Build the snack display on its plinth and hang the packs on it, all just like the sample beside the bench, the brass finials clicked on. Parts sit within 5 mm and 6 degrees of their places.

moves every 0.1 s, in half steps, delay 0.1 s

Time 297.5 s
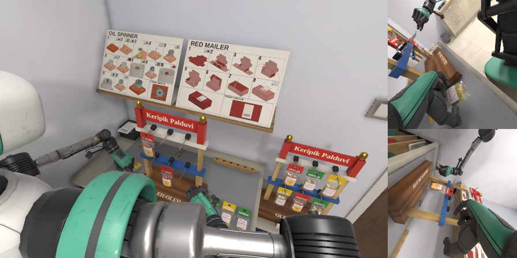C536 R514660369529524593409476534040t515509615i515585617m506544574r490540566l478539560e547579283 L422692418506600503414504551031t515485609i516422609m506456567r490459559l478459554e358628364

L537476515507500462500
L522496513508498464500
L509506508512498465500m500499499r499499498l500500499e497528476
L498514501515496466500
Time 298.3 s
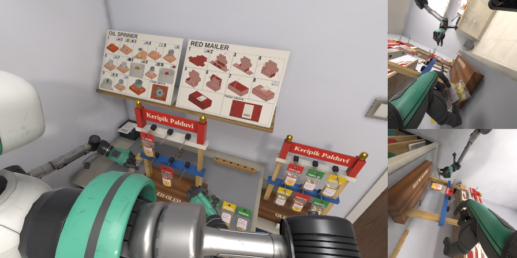C536 R514660369529524593409476534040t515509615i515585617m506544574r490540566l478539560e547579282 L430689422553582521423536553031t516484609i516422609m506455563r489457556l478458551e355637355

L478518474527488476500
L479516467528488481500
L481510460528486483500
L489504454531486486500
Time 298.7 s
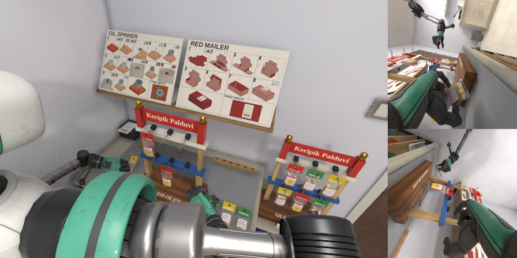C536 R514660369529524593409476534040t515509615i515585617m506544574r490540566l478539560e547579283 L426692417563566541425538554031t516484609i516422609m506455563r489457556l478458551e347646340

L496500450532484488500
L504494446533484492500
L514488443531484496500e494520405
L527480439533482501500
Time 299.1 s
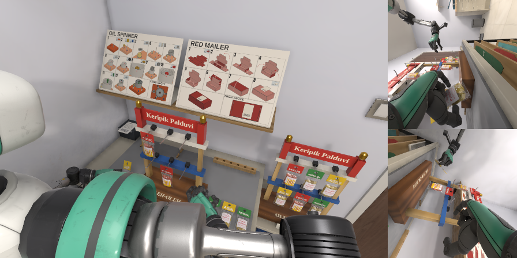C536 R514660369529524593409476534040t515509615i515585617m506544574r490540566l478539560e547579283 L424691408562548562422532553031t516484609i516422609m506455563r489457556l478458551e341652321

L540472439532482504500
L554466440531482505500
L568462444529482509500
L581458456528482510500t499493499e531506457
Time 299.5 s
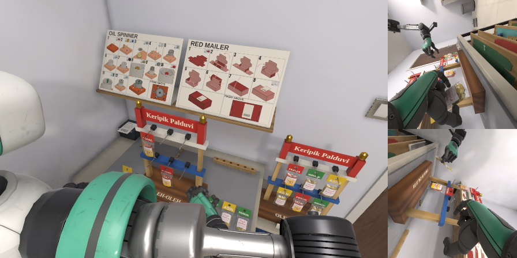C536 R514660369529524593409476534040t515509615i515585617m506544574r490540566l478539560e547579282 L432685395551533579414518548031t516484609i516422609m506455563r489457556l478458551e342654302

L591458473526484509500e556512473
L581468495521488508500e559512494
L557484517514494504500e535508525
L531496521507498502500e513506533
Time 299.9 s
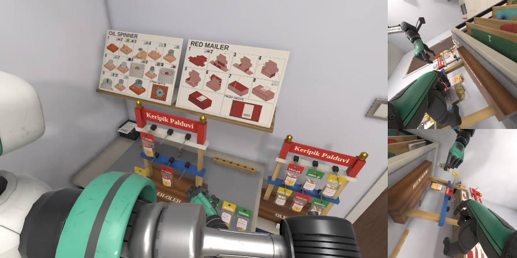C536 R514660369529524593409476534040t515509615i515585617m506544574r490540566l478539560e547579282 L449677390539520590408503539031t515484609i516422609m506455563r489457556l478458551e352656296

L511500512
L500500503500500500500
hold
hold
